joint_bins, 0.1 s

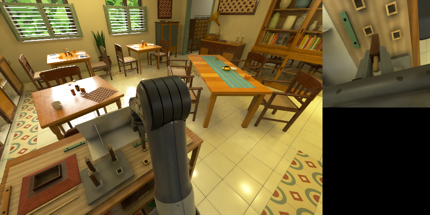R joints 14 25 93 0 62 77, 460 -97 167, 0 0 -100, -100 1 0, 17. Torso joints 498. Base. Camera 11 101 719, 65 -48 -59, -59 -80 0

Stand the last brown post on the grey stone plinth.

117 124 132 128 129 139 0 128 128 128 128
